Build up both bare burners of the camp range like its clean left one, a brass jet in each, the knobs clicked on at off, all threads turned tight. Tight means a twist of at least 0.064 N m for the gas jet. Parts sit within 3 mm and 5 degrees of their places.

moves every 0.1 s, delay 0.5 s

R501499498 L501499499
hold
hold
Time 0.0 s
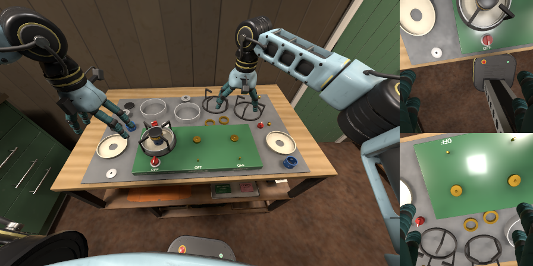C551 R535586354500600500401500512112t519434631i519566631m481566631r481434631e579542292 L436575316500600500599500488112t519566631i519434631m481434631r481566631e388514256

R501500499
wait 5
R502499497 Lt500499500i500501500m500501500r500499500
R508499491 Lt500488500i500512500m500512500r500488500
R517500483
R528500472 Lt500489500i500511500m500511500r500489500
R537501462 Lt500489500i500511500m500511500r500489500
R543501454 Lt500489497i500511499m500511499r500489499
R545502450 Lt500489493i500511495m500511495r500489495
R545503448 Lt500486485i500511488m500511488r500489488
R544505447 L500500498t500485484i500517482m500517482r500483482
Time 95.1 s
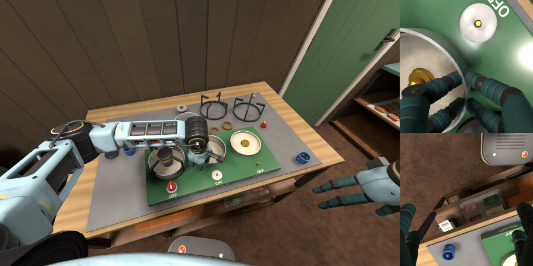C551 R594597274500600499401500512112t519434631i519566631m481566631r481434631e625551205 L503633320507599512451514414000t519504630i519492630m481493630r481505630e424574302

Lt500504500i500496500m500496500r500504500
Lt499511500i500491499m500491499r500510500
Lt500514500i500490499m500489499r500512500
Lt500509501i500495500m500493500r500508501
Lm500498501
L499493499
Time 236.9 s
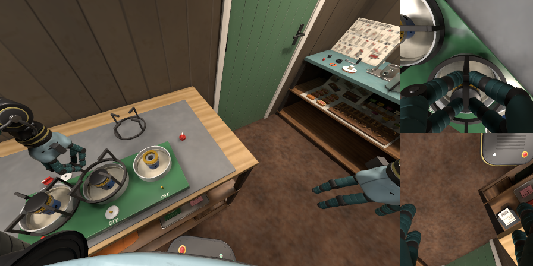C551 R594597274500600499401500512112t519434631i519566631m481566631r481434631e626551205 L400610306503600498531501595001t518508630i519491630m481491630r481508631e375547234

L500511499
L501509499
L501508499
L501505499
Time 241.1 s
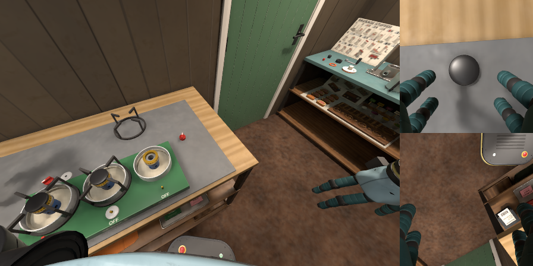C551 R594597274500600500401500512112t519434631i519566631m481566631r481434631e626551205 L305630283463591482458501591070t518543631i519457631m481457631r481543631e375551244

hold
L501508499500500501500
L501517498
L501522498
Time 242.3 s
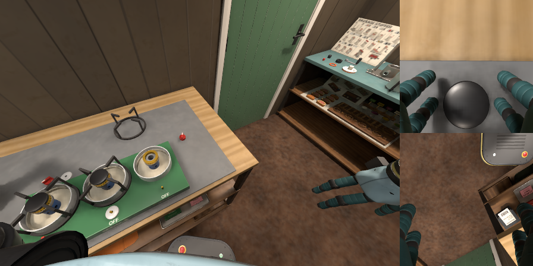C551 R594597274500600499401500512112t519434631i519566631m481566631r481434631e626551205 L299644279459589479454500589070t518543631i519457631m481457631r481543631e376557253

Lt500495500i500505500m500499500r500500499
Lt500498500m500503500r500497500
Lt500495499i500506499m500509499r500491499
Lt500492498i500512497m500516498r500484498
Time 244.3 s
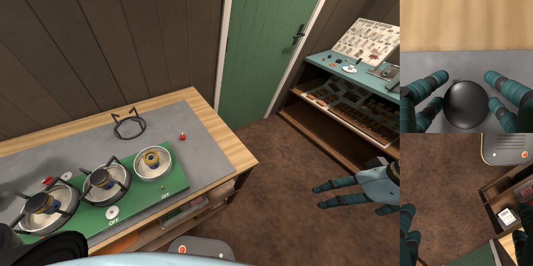C551 R594597274500600499401500512112t519434631i519566631m481566631r481434631e626551205 L307639285458589481459500591039t518528631i519472631m481465632r481534632e375552246

L555483531500511499500m500526494r500475494
L556483529500512500500m500527493r500474493
L557484528500512500500m500528493r500473493
L558484526500512499500m500529492r500472492
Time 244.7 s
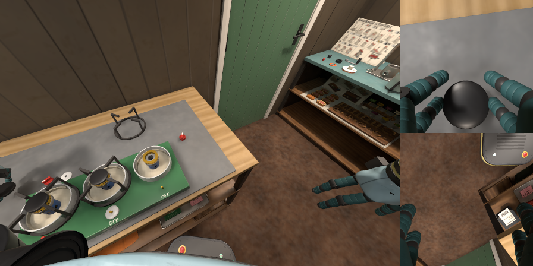C551 R594597274500600499401500512112t519434631i519566631m481566631r481434631e626551205 L325631297455589488472499596039t518528631i519472631m481465632r481534632e375549240

L559484525499512499500m500530492r500471492
L560485523499512499500m500531491r500470491
L561485521499512499500m500532490r500469490
L562485518500512499500m500533490r500468490
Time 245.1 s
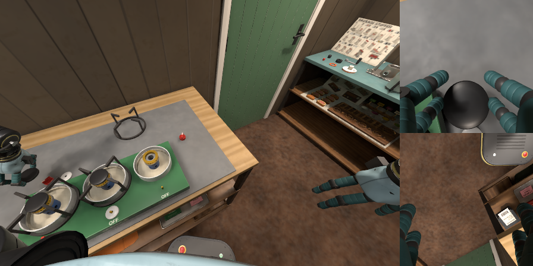C551 R594597274500600499401500512112t519434631i519566631m481566631r481434631e626551205 L344625308453588494486499599039t518528631i519472631m481465632r481534632e375548240

L562485515500512499500m500534489r500468489
L563486513500512499500m500535489r500467489
L564487511499512499500m500536488r500466488
L564488508499512499500m500537487r500465488
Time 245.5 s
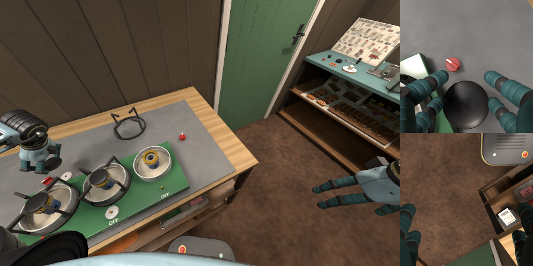C551 R594597274500600499401500512112t519434631i519566631m481566631r481434631e626551205 L365620317453588501501500600039t518528631i519472631m481465632r481534632e375549245

L564488506499512499500m500538486r500464487
L564489504500512499500m500539486r500463487
L565490503500512500500m500540485r500462486e512506539
L565491501500512500500m500541484r500462485
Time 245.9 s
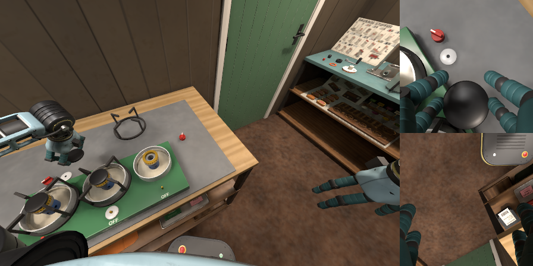C551 R594597274500600499401500512112t519434631i519566631m481566631r481434631e626551205 L387615322454588508516500599039t518528631i519472631m481465632r481534632e376551252

L565492500499512500500m500542484r500461485
L565495498499512499500
L565498497499512499500m500543483r500460484
L563504496500512499500m500544483r500459484
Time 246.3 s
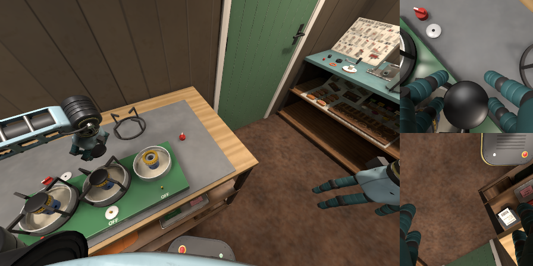C551 R594597274500600499401500512112t519434631i519566631m481566631r481434631e626551205 L409611324456589514530500595039t518528631i519472631m481466632r481534632e379554264

L558510496500511499500
L544518496500508499500r500458484
L528522497499505499500r500457483
L513517498
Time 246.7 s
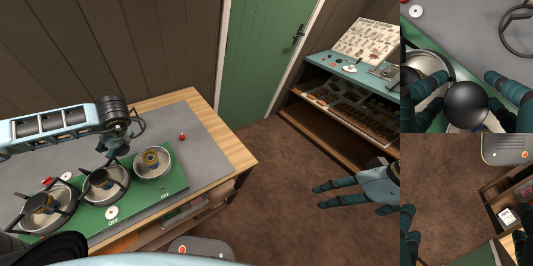C551 R594597274500600499401500512112t519434631i519566631m481566631r481434631e626551205 L432609324458588520544500590039t518528631i519472631m481466632r481534632e387557279

hold
hold
hold
hold
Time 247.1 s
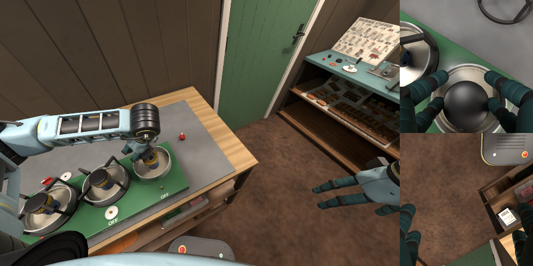C551 R594597274500600499401500512112t519434631i519566631m481566631r481434631e625551205 L449614323460589524553500585039t518528631i519472631m481466632r481534632e397561290

L498502500
L497504500501500499500
L497506500
L499506499
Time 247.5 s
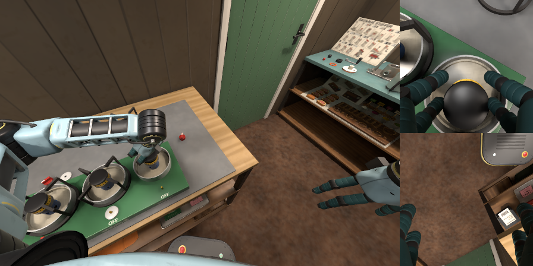C551 R594597274500600499401500512112t519434631i519566631m481566631r481434631e626551205 L451617323461589524554501584039t518528631i519472631m481466632r481534632e398563291

L500505499
L500504499
hold
L500501499
hold
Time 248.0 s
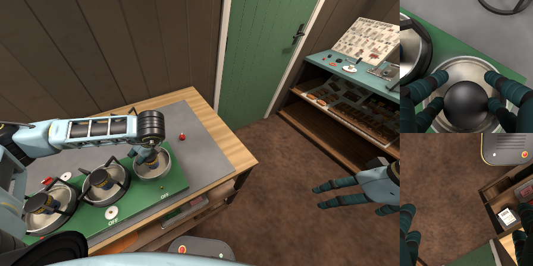C551 R594597274500600499401500512112t519434631i519566631m481566631r481434631e625551205 L450618324462589525554500584039t518528631i519472631m481466632r481534632e397563290

hold
Lt500514500i500486500m500533489r500468489
Lt500522500i500478500m500524495r500477495
Lm500521496r500480496
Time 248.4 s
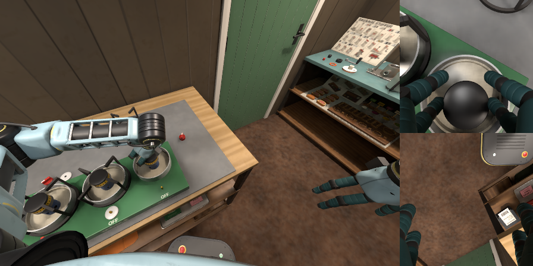C551 R594597274500600499401500512112t519434631i519566631m481566631r481434631e625551205 L450620324462589525554500584039t518528631i519472631m481466632r481534632e398564290

Lm500519497r500483497
Lm500516498r500485498
Lm500513499r500488499
Lm500510499r500491499
Lm500508499r500494499
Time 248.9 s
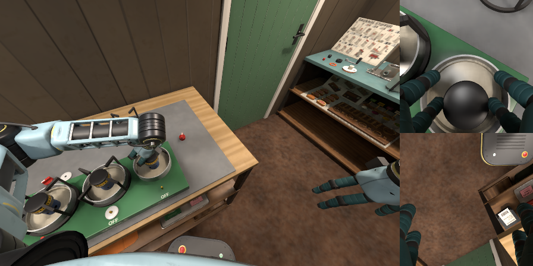C551 R594597274500600499401500512112t519434631i519566631m481566631r481434631e625551205 L450620324462589525554500584075t518546632i519455631m481465632r481534632e398564290

Lm500505500r500497500
Lm500502500r500499500
Lm500499500r500502500
L499500499m500497500r500505500
Lm500495500r500507500
Lm500492499r500510499
Lm500490499r500510499
Lm500491499r500508499
hold
Lm500496500
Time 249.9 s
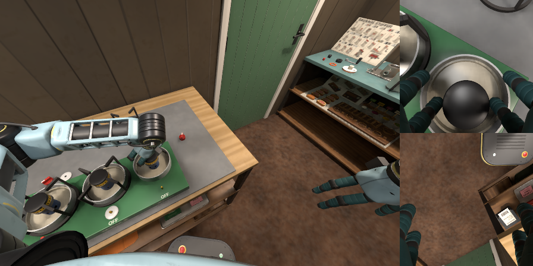C551 R594597274500600499401500512112t519434631i519566631m481566631r481434631e625551205 L450620324462589525554500584083t518550631i519450631m481462632r481538632e397564290

L499496499
L499488499
L496481505499499499500e497489500
L492477514498498497500
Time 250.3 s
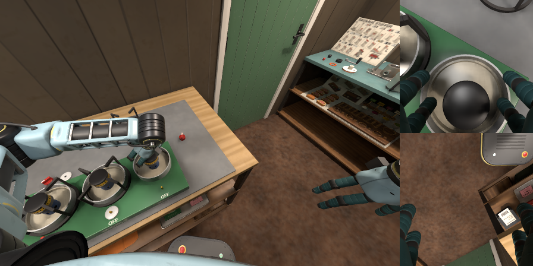C551 R594597274500600499401500512112t519434631i519566631m481566631r481434631e625551205 L450620324462589525554499584083t518550631i519450631m481452631r481549631e397564290

L485479526496497494500t500489500i500512500m500511500r500488500
L479484536495495492500
L475491542495494491500t500489500i500512500m500511500r500488500
L474495545495493490500t500489500i500512500m500511500r500488500
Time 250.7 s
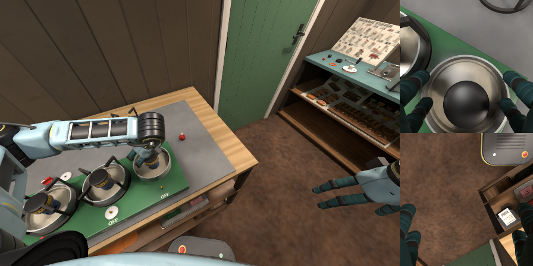C551 R594597274500600499401500512112t519434631i519566631m481566631r481434631e625551205 L450617324462589525554499584083t518550631i519450631m481450631r481550631e397562290

L474499545496494490500t500488500i500512500m500511500r500488500
L474501545496494489500t500488500i500512500m500512500r500488500
L474503545496494489500t500488500i500512500m500512500r500488500
L474504545496493490500t500494500i500510500m500512500r500490500
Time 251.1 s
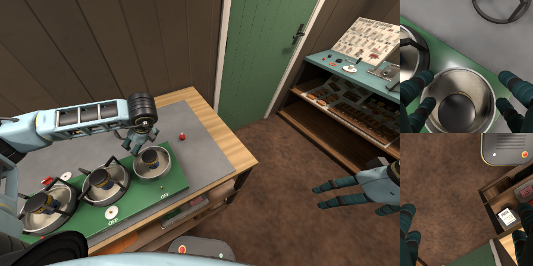C551 R594597274500600499401500512112t519434631i519566631m481566631r481434631e625551205 L445611334468593518550500587065t518540631i519459631m481458631r481541631e394558288

L474505545497493490500t500494500i500505500m500506500r500495500
L474506545497494490500t500499500
L475509544498494490500t500494498i500506498m500506498r500494498
L477512540498495491500t500499500i500501500m500502500r500499500
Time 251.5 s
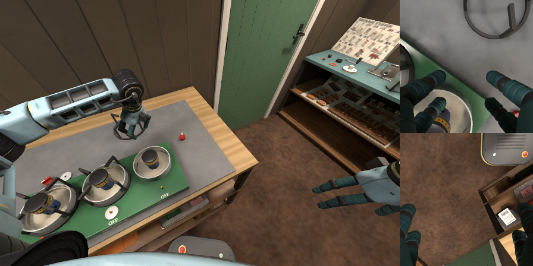C551 R594597274500600499401500512112t519434631i519566631m481566631r481434631e625551205 L436611350479597509543501590038t518527631i519472631m481470632r481528631e396558289

L482517531499496493500t500495499i500506498m500507498r500494498
L488519519500497496500t500501501i500499501m500500501r500501501
L494517509m500499500
Li500498501r500502501
